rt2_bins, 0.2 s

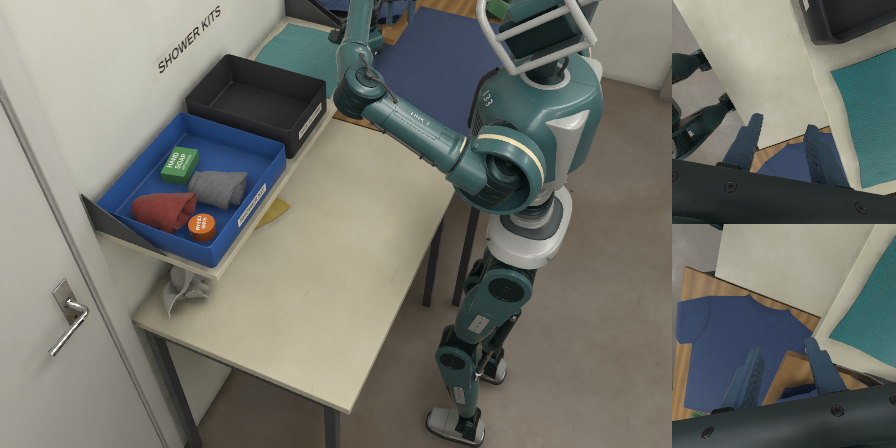R 446 -277 1227, 3 -4 -100, 82 57 0, 44. L 451 -43 1224, 0 0 -100, 82 -57 0, 44. Base. Camera -87 1227 2255, 28 -59 -76, -91 -42 -1

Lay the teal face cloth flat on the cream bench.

0 128 128 128 128 128 128 154 128 128 128 128 128 128 154 128 128 128
